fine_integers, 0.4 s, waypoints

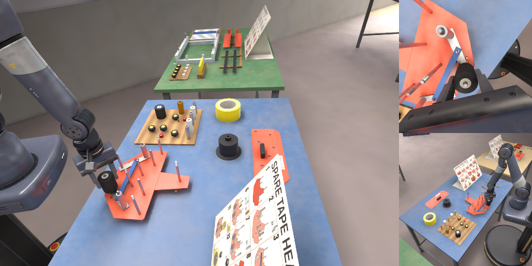R 335 -17 70, 0 0 -100, -86 -51 0, 47. Base. Camera 625 -569 625, 4 79 -61, 99 -12 -9
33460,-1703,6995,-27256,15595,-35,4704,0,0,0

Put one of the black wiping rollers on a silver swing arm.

33488,-1673,6515,-27233,15719,-86,3713,-56,-61,-3
